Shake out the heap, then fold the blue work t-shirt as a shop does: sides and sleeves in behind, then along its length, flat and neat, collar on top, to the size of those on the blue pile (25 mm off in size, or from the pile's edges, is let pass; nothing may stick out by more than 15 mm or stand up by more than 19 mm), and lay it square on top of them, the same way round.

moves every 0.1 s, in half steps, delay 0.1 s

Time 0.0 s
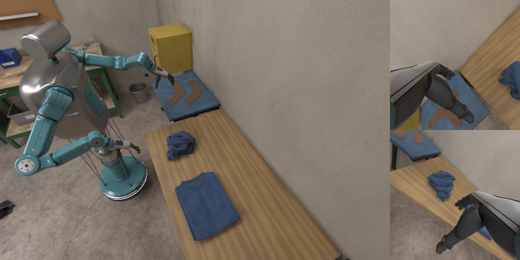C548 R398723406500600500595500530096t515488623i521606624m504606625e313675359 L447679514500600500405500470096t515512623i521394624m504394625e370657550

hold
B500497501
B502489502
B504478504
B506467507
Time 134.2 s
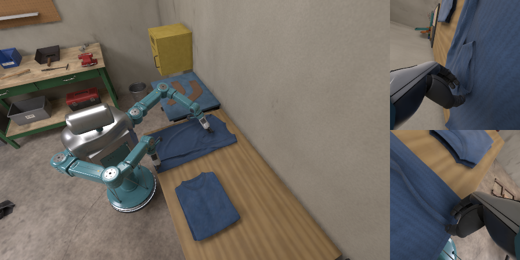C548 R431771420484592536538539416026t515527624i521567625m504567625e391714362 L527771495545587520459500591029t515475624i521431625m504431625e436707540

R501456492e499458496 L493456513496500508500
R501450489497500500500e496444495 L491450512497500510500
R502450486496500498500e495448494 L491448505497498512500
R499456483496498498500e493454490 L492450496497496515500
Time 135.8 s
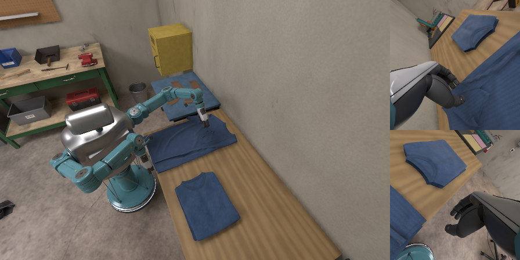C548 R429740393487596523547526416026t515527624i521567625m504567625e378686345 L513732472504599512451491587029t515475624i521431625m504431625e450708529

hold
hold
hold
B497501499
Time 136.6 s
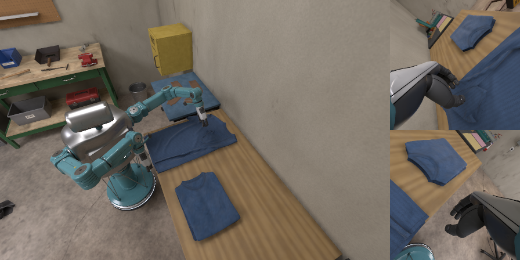C548 R425740398487596523546526415026t515527624i521567625m504567625e375686350 L510732476504599512452491587029t515475624i521431625m504431625e448708533

B450524486
B446526485
B445526485
B446526485
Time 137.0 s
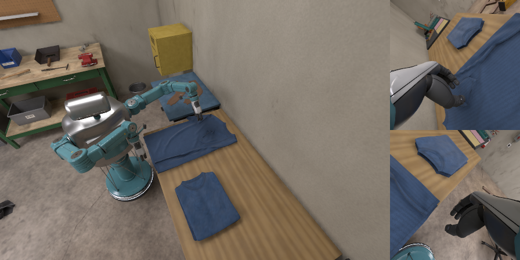C548 R413740418489596524542526413026t515527624i521567625m504567625e362686370 L502732492504599512456491589029t515475624i521431625m504431625e443708550

B449525486
B454522487
B462518489
B472513492
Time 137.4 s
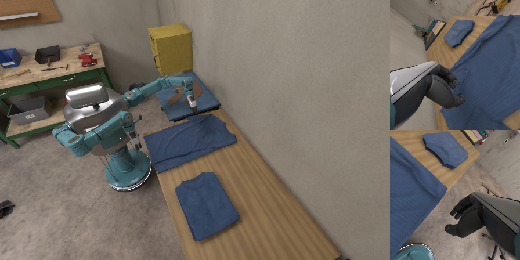C548 R402740437490597524538526411026t515527624i521567625m504567625e349686393 L494732508505599512460491591029t515475624i521431625m504431625e437708569

B483508495
B494504498
B496507497
B491516494
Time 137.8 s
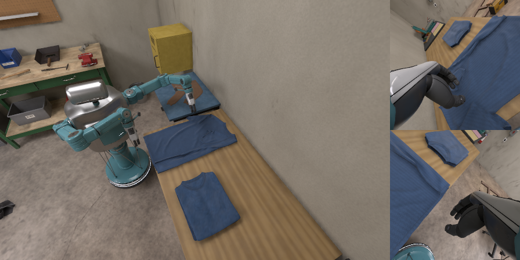C548 R399740443490596524537526411026t515527624i521567625m504567625e344686402 L493732512505599512461491592029t515475624i521431625m504431625e436708576

B483528489
B476538485
B472546482
B469551480
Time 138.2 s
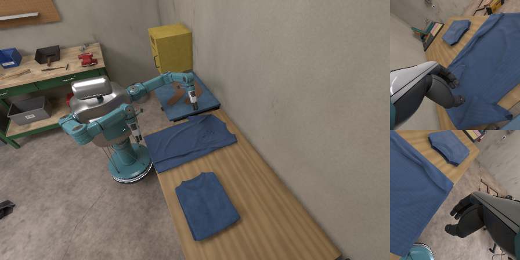C548 R402740457491596525533526409026t515527624i521567625m504567625e345686418 L498732522506599512465491593029t515475624i521431625m504431625e444708589

R501500502 B468552479
B469551479
B471548480
B475542483
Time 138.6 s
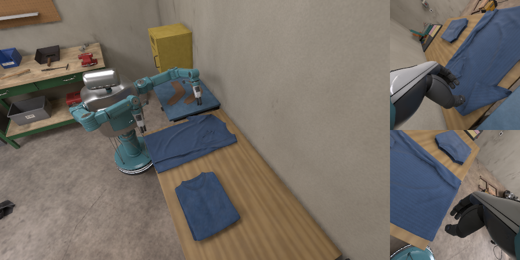C548 R406740475492597525528526408026t515527624i521567625m504567625e346686437 L505732535506599511471491595029t515475624i521431625m504431625e454708602

B480534486
B485524490
B492513495
hold
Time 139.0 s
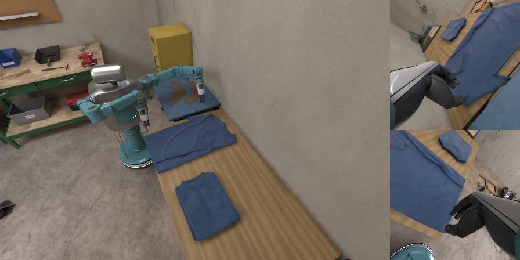C548 R410740488493597525524526406026t515527624i521567625m504567625e349686454 L511732543507599511474491596029t515475624i521431625m504431625e464708614

hold
hold
hold
hold
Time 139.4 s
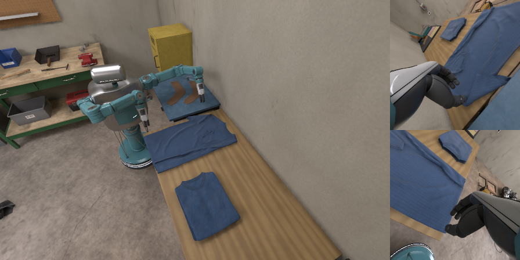C548 R409740487493596525524526407026t515527624i521567625m504567625e349686454 L511732543507599511474491596029t515475624i521431625m504431625e464708614

hold
hold
R487518503493496498500t500495500i500505500m500505500 L499526473496490501500t500506500i500494500m500495500
R475536504486492495500t500493500i500506500m500506500 L497554444494480502500t500508500i500492500m500492500
R470546503485490494500 L494566434494474502500
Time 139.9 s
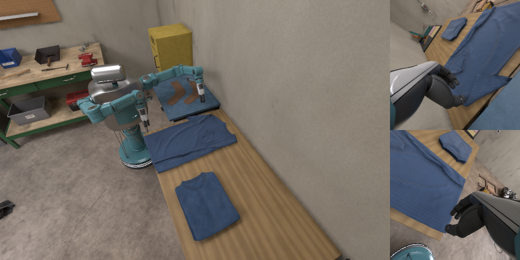C548 R409741487494597524525524406027t515526624i521568625m504568625e348686453 L511734541506599510472492596031t515476624i521430625m504430625e464708613

R472546504485488494500t500497500m500503500 L495564438492474503500
R476546505485488497500i500501500 L497560450491474502500
R480546503485490497500 L497558457491474502500
R484546502484490495500e511522501 L498556464491474502500
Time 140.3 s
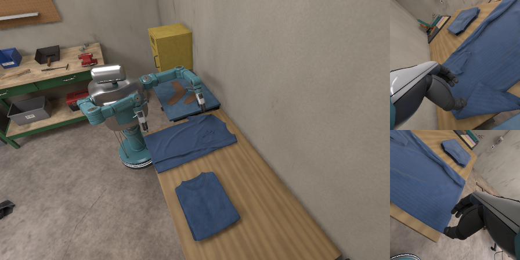C548 R402752488496599510535511407039t515520624i521573626m504574625e348689452 L510749527502600506452496588045t515483624i521423625m504423625e467711609

R487548503485490494500e513540497 L495556471491476502500
R490548503488492494500e515554496 L495556481494482502500
R494550502490496497500e514560495 L499554488496488501500
R497552502493498498500e512564496 L498552491497492500500
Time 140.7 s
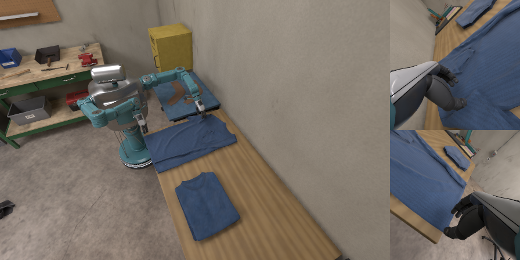C548 R400762488500600500540500409039t515520624i521573626m504574625e351699451 L509761521500600501439499579045t515483624i521423625m504423625e468713607

R498552501e506564495 L498548494
R498546501497500500500e503560498 L498542497
R497536500497500500500e500554500 L499536498
R498528501e499542498 L500528500500498500500
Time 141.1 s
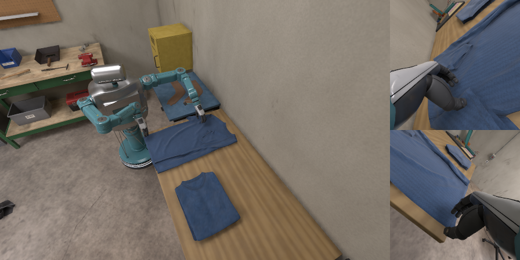C548 R400772488501600497541497409039t515520624i521573626m504574625e352712451 L509771520500600500437500578045t515483624i521423625m504423625e468714607

R500522500499500498500e497536500 L500522500
R500516500e497530500 L500514500
R500510500e497522500 L500508500
R500506500e497514500
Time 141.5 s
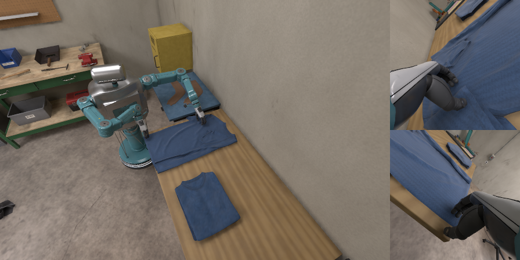C548 R399776488502600497541496409039t515520624i521573626m504574625e352718451 L509775520500600500437500577045t515483624i521423625m504423625e468715606

hold
hold
hold
L498500504494500495500
